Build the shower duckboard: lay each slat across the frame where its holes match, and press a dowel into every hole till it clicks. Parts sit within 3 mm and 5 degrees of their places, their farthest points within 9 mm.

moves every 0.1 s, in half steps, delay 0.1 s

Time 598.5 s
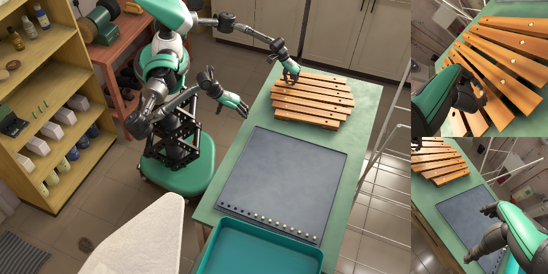C551 R504799524501600500600499496096t515488623i521606624m504606625r488607622l472604602e408789501 L586855627501600500420500560008t515469624i515436625m507456574r490460566l479461560e504805698

hold
Lt500496500i501505500
Lt500496500i501505500
Lt500497499i500503499m500500499r500500499l500500499
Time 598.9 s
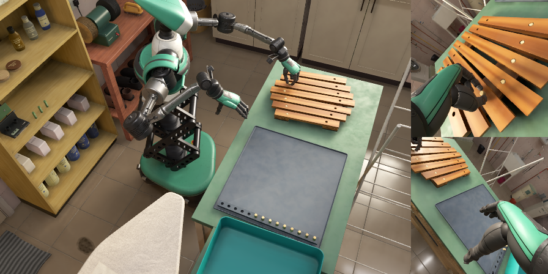C551 R504799524501600500600499496096t515488623i521606624m504606625r488607622l472604602e408789501 L586855627501600500420500560002t515466624i516440626m506456575r490460566l479461560e504805698

Lt500495499i500504499m500500497r500500497l500500498
Lt500495499i500504499l501500497
Lm500500497r500500497
L502502501m500500497r500500497l500499498
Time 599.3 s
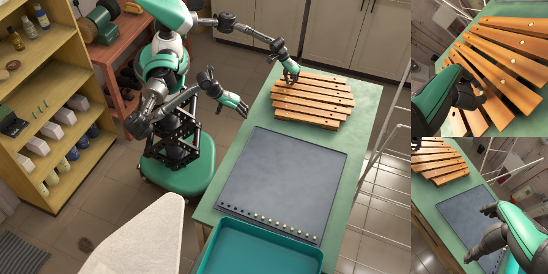C551 R504799524501600500600499496096t515488623i521606624m504606625r488607622l472604602e408789501 L586855627501600500420500560001t515464625i516441625m506456572r490460563l479461557e504805698

L502504501m500500497r500499498l500499498
L504504501
L504502501
L506502502
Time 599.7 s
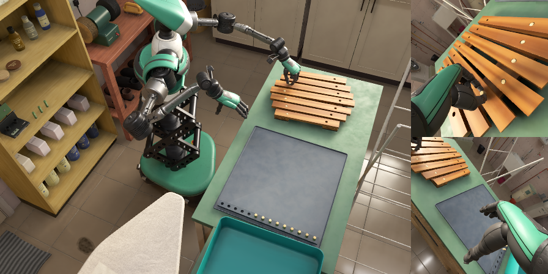C551 R504799524501600500600499496096t515488623i521606624m504606625r488607622l472604602e408789501 L586855627501600500420500560001t515465625i516442625m506456569r490459561l479460555e504805697

hold
L500502500
L496502499
hold
